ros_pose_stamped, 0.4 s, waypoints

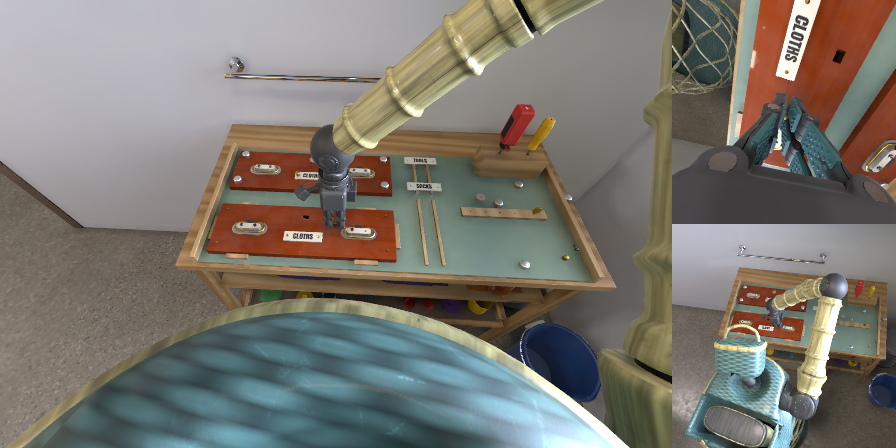R 536 115 96, -1 -1 -100, 99 17 -1, 6. Base. Camera 120 16 700, 55 13 -82, 22 -97 0
pose: {position: {x: 0.5361, y: 0.1146, z: 0.0962}, orientation: {x: 0.644, y: 0.765, z: -0.009, w: 0.001}}
gripper: {position: 0.0060}
base: {forward: 0.0000, left: 0.0000, turn_left: 0.000}

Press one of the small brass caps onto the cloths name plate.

pose: {position: {x: 0.5111, y: 0.2189, z: 0.0927}, orientation: {x: 0.644, y: 0.765, z: -0.006, w: -0.001}}
gripper: {position: 0.0000}
